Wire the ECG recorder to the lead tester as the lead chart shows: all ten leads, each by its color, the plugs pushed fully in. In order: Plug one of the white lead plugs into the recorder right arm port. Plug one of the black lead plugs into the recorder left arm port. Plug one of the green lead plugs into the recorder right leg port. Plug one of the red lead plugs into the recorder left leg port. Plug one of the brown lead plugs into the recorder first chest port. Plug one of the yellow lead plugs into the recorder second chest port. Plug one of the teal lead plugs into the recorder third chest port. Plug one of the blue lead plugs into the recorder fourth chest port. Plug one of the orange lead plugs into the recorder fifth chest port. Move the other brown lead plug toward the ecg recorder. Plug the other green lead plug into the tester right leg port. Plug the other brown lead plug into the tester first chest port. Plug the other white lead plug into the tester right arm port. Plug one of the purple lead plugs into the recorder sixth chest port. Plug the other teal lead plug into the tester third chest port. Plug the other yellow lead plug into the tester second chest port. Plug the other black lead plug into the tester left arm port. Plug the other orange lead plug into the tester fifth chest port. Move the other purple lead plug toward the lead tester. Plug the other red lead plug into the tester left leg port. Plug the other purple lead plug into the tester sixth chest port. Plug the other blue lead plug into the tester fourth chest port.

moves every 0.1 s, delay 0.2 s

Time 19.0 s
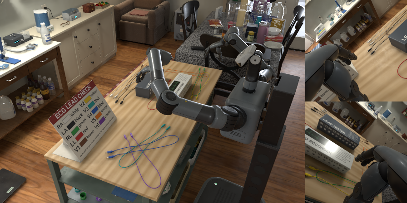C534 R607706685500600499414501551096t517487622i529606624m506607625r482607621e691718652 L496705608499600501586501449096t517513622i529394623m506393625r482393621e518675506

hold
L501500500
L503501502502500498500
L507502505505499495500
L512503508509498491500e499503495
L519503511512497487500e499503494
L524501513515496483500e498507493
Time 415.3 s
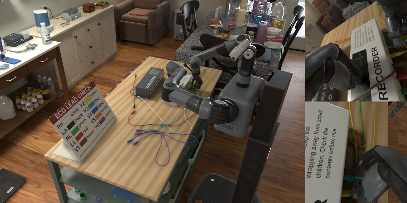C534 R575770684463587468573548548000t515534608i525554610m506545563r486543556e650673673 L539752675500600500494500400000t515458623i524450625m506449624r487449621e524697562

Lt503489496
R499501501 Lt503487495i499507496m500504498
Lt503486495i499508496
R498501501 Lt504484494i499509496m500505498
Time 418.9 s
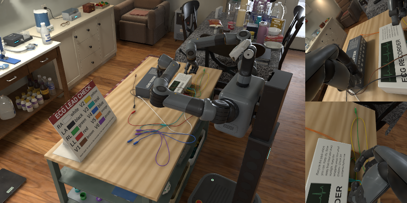C534 R563739690467593487572534560011t517527607i526566609m506543575r487540566e648665671 L517721647498600509514509401000t515455622i524449625m506448625r487449621e509683531

R474525502510498500500 L462480454504490500500t501501500
R490517501505499500500 L464480455503490501500i500501499
L464481456502491501500i500501499
L464482456502492501500e511492459
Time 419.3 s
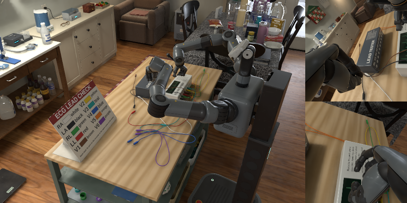C534 R546747692470595501571521568011t517527607i526566609m506543575r487540566e625664670 L500713627495599515529516406000t515458622i524448625m506448625r487449621e508680508

L466484458502493501500t501500499e513490463
L471486464502495501500i500501500e512494470
L478490473501497500500
L489495486500498500500
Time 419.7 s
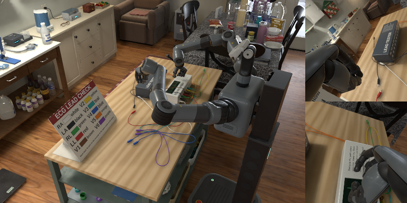C534 R546747692470595502571521567011t517527607i526566609m506543575r487540566e624664670 L485705608491598518539520410000t515458622i524448625m506449625r487449621e513677491

L497499497t500499500
hold
hold
Lt501498500
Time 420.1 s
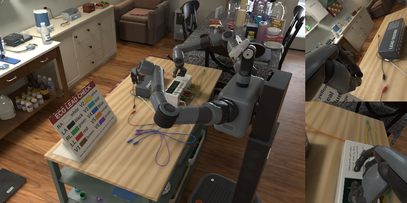C534 R546747692470595502571522567011t517527607i526566609m506543575r487540566e624665670 L481703603491598519541521411000t515459622i524448625m506449625r487449621e515676485

L500500499
hold
R501500499 Li500502499m500501499
hold
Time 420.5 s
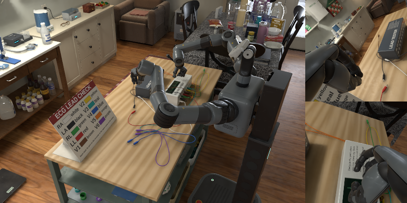C534 R546747692470595502571522567011t517527607i526566609m506543575r487540566e624665670 L481703603491598519541521411000t516459622i524448625m506449625r487449621e515676485

R500499500
hold
hold
B500500502
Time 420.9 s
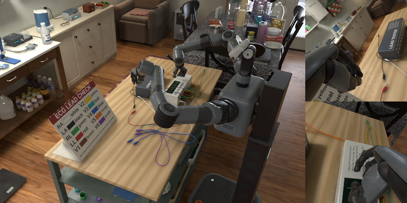C534 R546747692470595502571522567011t517527607i526566609m506543575r487540566e624664670 L481703603491598519541521411000t516459622i524448625m506449624r487449621e515676485

B500500506
B500500513
B500500520
R499500499 B500500527
L499500499 B500500533
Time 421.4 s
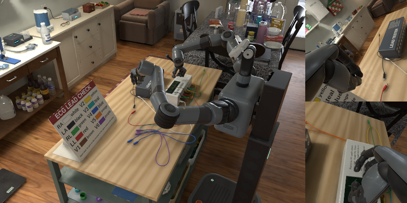C534 R544747691469595501570522568011t517527607i526566609m506543575r487540566e622664670 L480703601491598518543521412000t516459622i524448625m506449624r487449621e516676483

R499500499 B500500538
L500500499 B500500543
B500500548
Li500501500 B500500554
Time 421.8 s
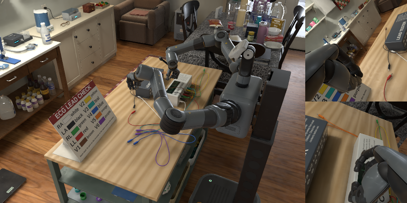C534 R533747684469595499564522574011t517527607i526566609m506543575r487540566e611665668 L476703589489598517550521416000t516459622i524448625m506449624r487449621e523676473

L500500499 B500500559
L500500498 B500500563
R500499499 B500500567
R500499499 B500500571
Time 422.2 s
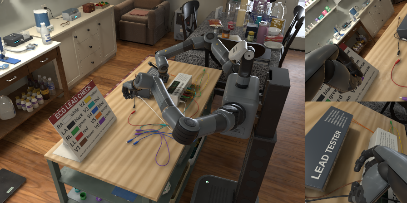C534 R510747665470595493550522584011t517527607i526566609m506543575r487540566e591665664 L471703561486598515564521426000t516459622i524448625m506449624r487449621e536676457

R500500499 Li500502499 B500500574
R500500499 B500500578
B500500580
B500500582
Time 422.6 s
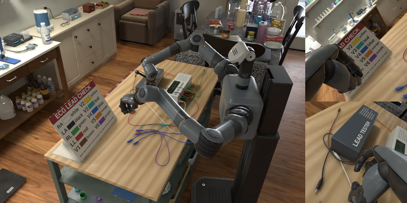C534 R488747637472595487531522592011t517527607i526566609m506543575r487540566e567665654 L472703528483598512578521441000t516459622i524448625m506449624r487449621e557676440

B500500584
B500500585
B500500586
B500500586
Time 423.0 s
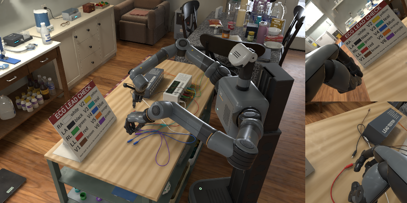C534 R472747605476595482511522597011t517527607i526566609m506543575r487540566e543665636 L479703495481598508589521459000t516459622i524448625m506449624r487449621e586676426

B500500586
L501499500 B500500585
B500500584
B500500582
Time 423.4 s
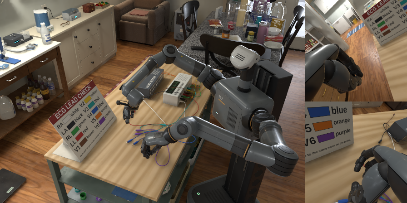C534 R462747558482595475483522596011t517527607i526566609m506543575r487540566e523665611 L501703454480598503597521486000t516459622i524448625m506449624r487449621e618676419

B500500579
B500500576
B500500574
B500500571
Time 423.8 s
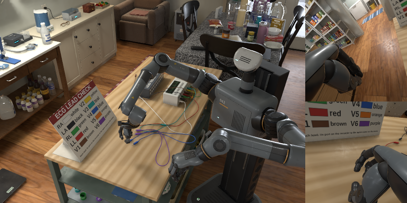C534 R464747517489595472460521589011t517527607i526566609m506543575r487540566e511665583 L528703426480598498597521510000t516459622i524448625m506449624r487449621e650676420

B500500566
B500500561
L499500501 B500501557
B500501552
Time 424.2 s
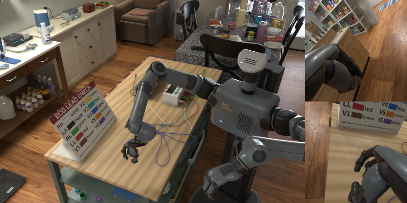C534 R473747486494595470443521580011t517527607i526566609m506543575r487540566e506665557 L553703409480598494594521528000t516459622i524448625m506449624r487449621e677676428

R500500501 B499501546
B499501541
B500501535
R499500501 B500501530
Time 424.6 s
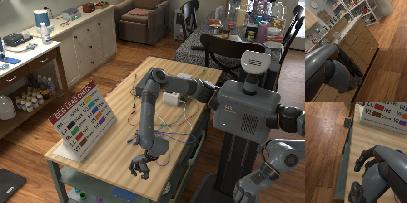C534 R486747461499595470431521569011t517527607i526566609m506543575r487540566e506665538 L577703398482598491588521544000t516459622i524448625m506449624r487449621e695676438

L499500500 B500501523
R499500501 B500501517
R499499502 L498499501 B500501510
hold
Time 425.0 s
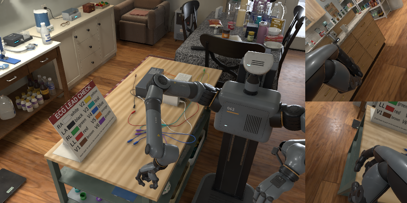C534 R496747446503595470424521561011t517527607i526566609m506543575r487540566e507665527 L594703394483598489582521553000t516459622i524448625m506449624r487449621e705676444

B492501501
B478501500
B463500502
B453500506
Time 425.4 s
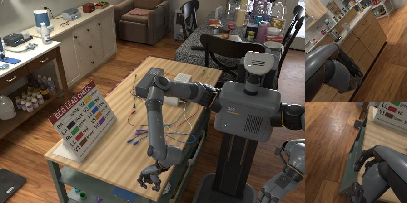C534 R498747445503595470423521560011t517527607i526566609m506543575r487540566e508664526 L596703393483598489581520554000t516459622i524448625m506449624r487449621e707676446

B447500506
B447500504
B454500505
B466499504
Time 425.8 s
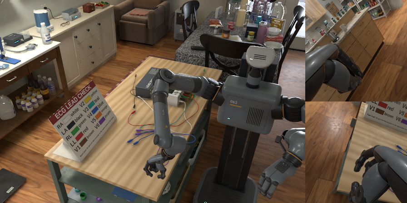C534 R506747464503595470423522560011t517527607i526566609m506543575r487540566e516664544 L604703412483598488582521554000t516459622i524448625m506449624r487449621e714676463

B481499504
Lt501498500 B494499499
B500499486
B501499468
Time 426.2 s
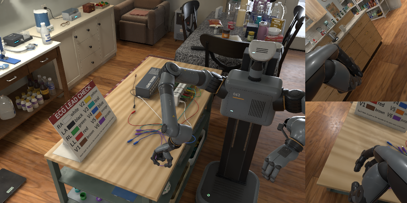C534 R513746477503595469422522559011t517527607i526566609m506543575r487540566e522664557 L611702426483598488581521555000t516459622i524448625m506449624r487449621e722676478

R497501502 L497500501 B500499452
L497498504 B500499440
B500499433
L499500501 B500500429
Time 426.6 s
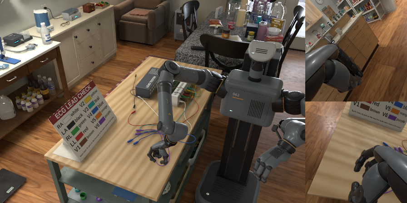C534 R506747486501595470427521565011t517527607i526566609m506543575r487540566e521664566 L600703427482598490585521549000t516458623i524448625m506449624r487449621e714677472

R500500500 B500500428
L500500500 B500500429
B501500433
B500500441
